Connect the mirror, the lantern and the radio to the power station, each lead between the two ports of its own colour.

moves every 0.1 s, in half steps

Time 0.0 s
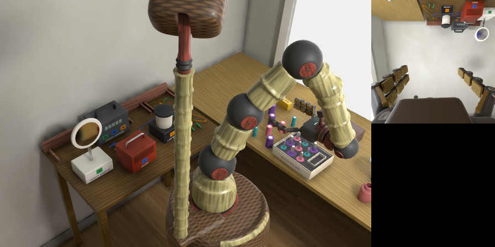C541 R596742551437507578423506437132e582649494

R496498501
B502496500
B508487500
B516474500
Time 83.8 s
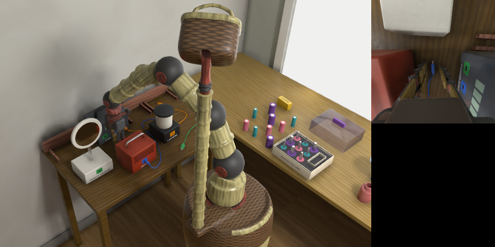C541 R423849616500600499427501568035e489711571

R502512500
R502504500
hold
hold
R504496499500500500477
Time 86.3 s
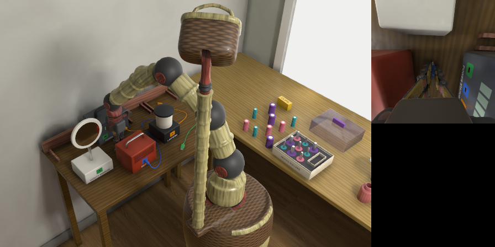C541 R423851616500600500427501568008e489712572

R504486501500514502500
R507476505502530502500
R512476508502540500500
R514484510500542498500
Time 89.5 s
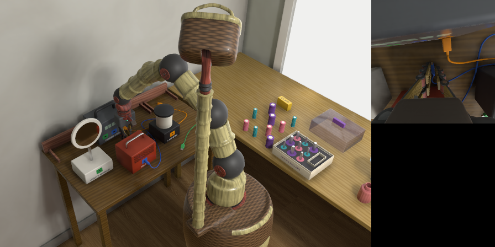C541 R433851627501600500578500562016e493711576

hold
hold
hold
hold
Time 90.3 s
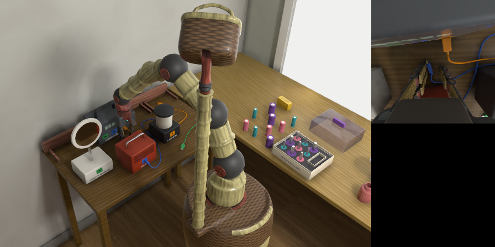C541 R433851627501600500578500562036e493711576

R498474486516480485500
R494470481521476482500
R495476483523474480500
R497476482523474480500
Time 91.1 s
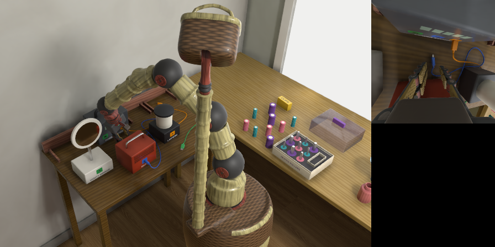C541 R431844621518595525556469577036e489709564

hold
R501502494500496500482
R500508488500494500500
R501512492
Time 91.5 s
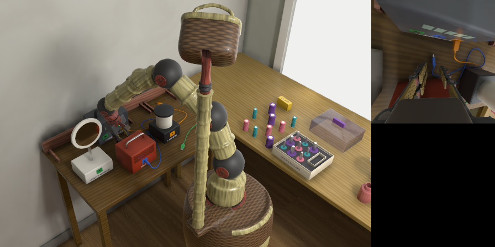C541 R431845620518595526554469578036e488709564

R500512502
R501510506
R501506506
hold
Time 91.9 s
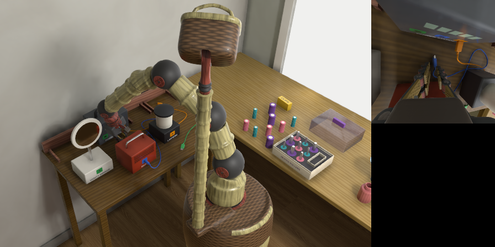C541 R430848621518595526554469578018e487711565

hold
hold
R502502502
R501506504
R501506504
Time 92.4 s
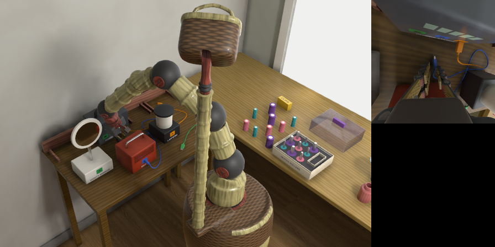C541 R430849621518595526554469578018e486712565

hold
hold
R504500501
R505498503
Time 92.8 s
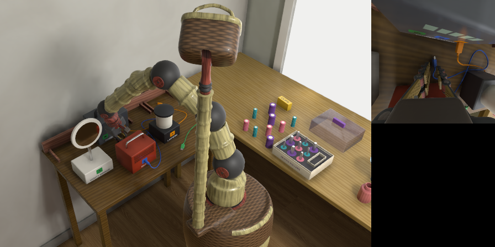C541 R430849622518595526554469578018e486712566

R507498505
R507500507
R510500508
R510500508
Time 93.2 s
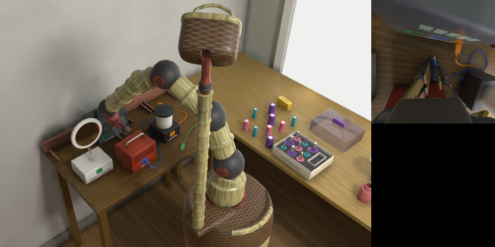C541 R431849623518595526554469578018e487712566

R507502505
R507502503
R504504501
R504502501
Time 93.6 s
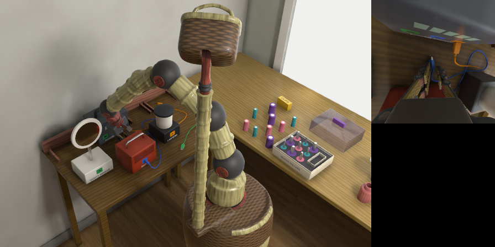C541 R432850624518595526554469578018e487712567

R504502501
R504502501498500502497
R505500503493500505500
R505500503486500511500
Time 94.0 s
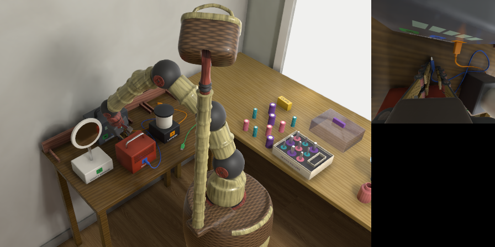C541 R432851624516596524554471579018e487712568

R505500503482500513500
R503498504478500514500
R505502503475500517500
R505504505471500519485
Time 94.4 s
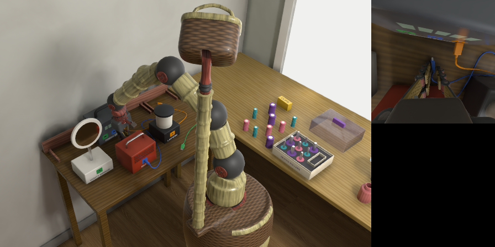C541 R433851625507599509556489582015e491711573

R505504503480500514500
R502504502491500506500
hold
hold
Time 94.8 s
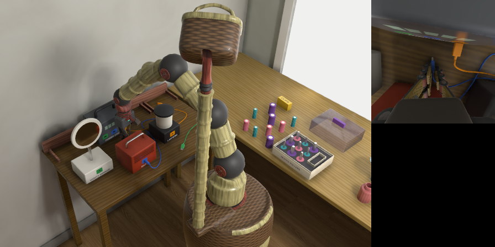C541 R433852626500600500557500582008e493711576

R504498497
R506494497500500500528
R506492497
hold
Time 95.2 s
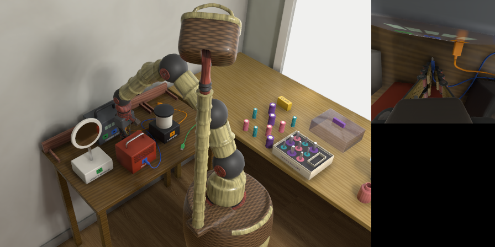C541 R433852626500600500557500582007e493711576

hold
hold
hold
hold
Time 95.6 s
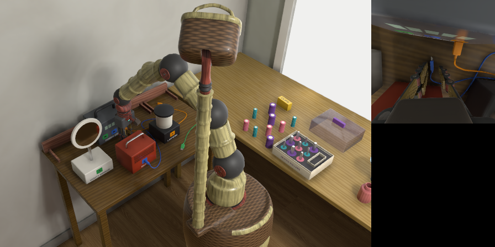C541 R433851626500600500557500582035e494711576

hold
hold
hold
R499486494509500494500
R496476491518500489500
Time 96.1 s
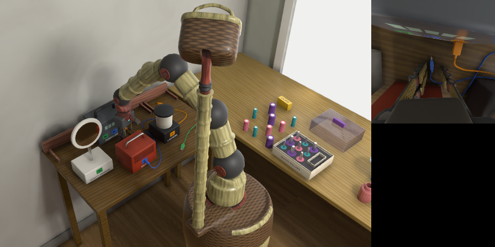C541 R433851626502600502557497582036e493711575

R494470487523500484500
R494474487525500483500
R492474487525502483500
R492474487523502484500
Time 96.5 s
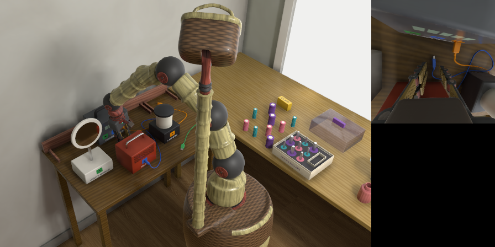C541 R431846623513597519556477580036e490709567

R494480491516502489500
hold
hold
hold
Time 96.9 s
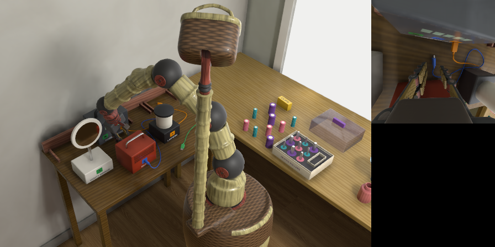C541 R430844622518595526555469577036e488709565

R505502495500502500481
R505508493500504500500
R503514495500504500500
R501512504
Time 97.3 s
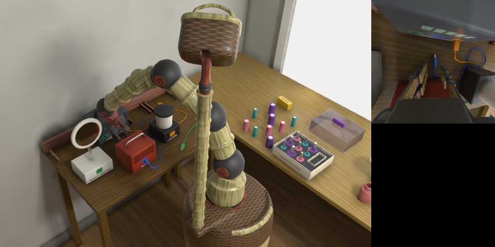C541 R431846621519595525557468576032e487710565

R501508506
R501504506
hold
hold
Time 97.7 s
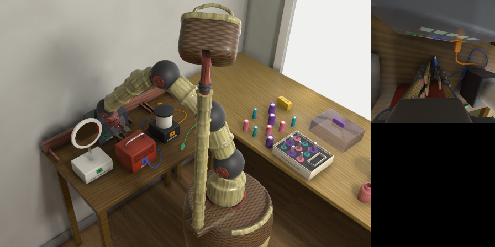C541 R430848622519595525557469576017e486712566

hold
R502502502
R501506504
R501506504
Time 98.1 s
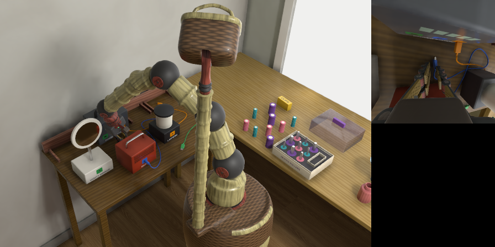C541 R430849623519595525557468576017e486712566

hold
hold
R502500502
R505498503
R507498505
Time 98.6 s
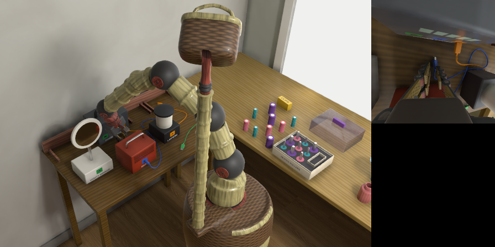C541 R430849623519595525557468576017e485712566

R507498507
R510500508
R510502508
R507502505
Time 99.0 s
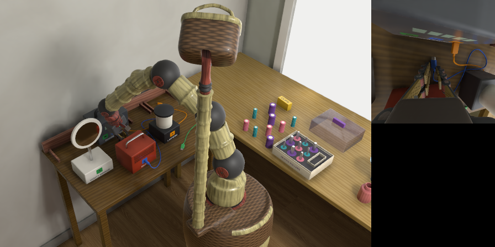C541 R432849625519595525557468576017e486712567

R505504503
R504506501
R504506501
R504504501
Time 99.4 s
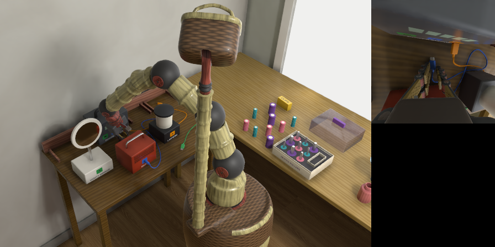C541 R432850625519595525557468576017e486713568

R504506501498500502496
R504506501491500506500
R505506503484500511500
R507506503480500514500
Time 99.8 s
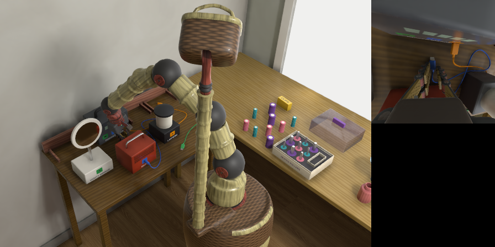C541 R432850626515597520558475578018e488712570

R507508503480500516500
R506512501477502516500
R506514501473502519490
R504516501480500514500
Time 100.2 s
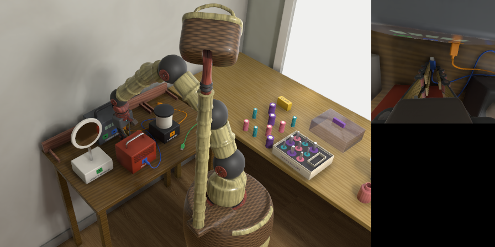C541 R433850627502600504560496580016e493711575

R504518499
Re482510513
hold
hold
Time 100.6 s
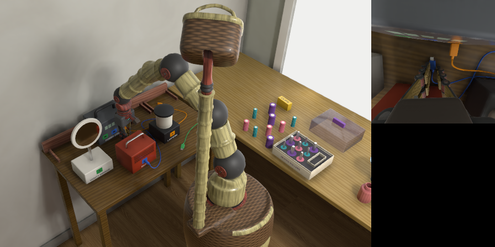C541 R433850627500600501560499580016e493711576

hold
R505504495
R505494495498500498520
R505492495
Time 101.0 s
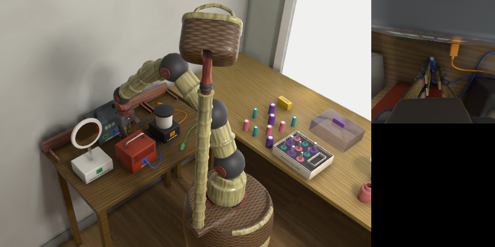C541 R433850627500600500560500580014e494710576

R508496497
hold
hold
hold
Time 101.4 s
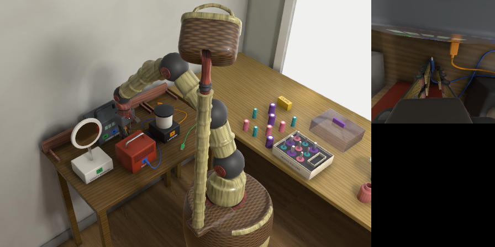C541 R433849626500600500560500580020e494710576

hold
hold
hold
hold
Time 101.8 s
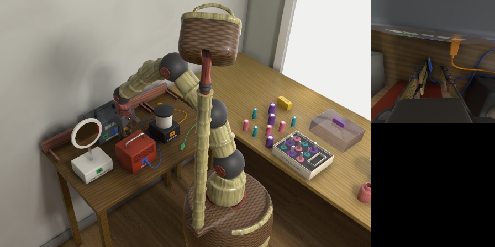C541 R433850627500600500560500580036e494710576

R499486492511498494492
R495476485522496486500
R490474479527494481500
R493478483527494481500
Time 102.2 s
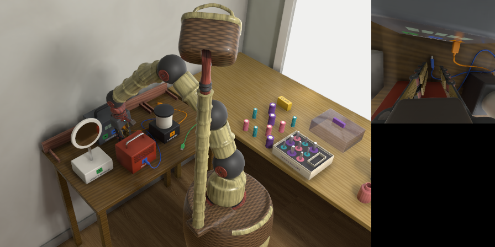C541 R432846624510599514556483581030e492708570

R493482485527494481500
R493482485527494483500
R494488489518496489500
hold
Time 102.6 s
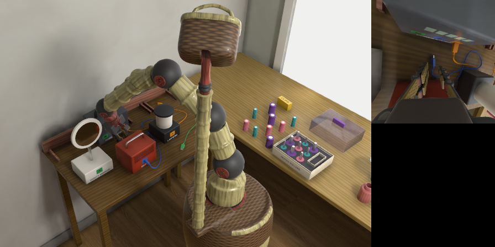C541 R430844621519594529551465579028e488709564

R502496500
hold
R504498497500500500490
R500504500500502500500
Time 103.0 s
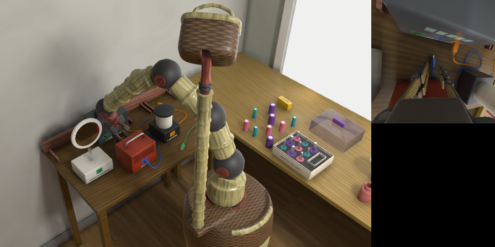C541 R430844621519594529551465579028e487709564

R498510502500504500500
R501512504
R502512502
R504508499
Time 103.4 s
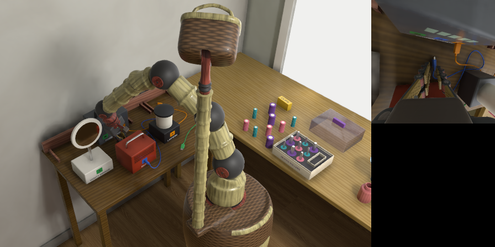C541 R430847622520594528553465578018e485711565

R502504498
hold
R502498500
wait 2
R502502500
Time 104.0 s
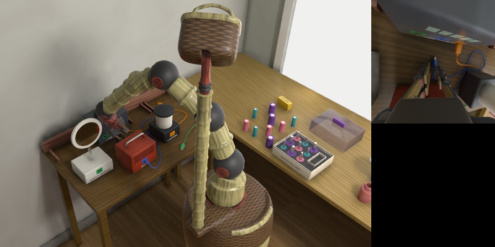C541 R430848622519594529553465578018e485711565

R502508500
hold
hold
hold
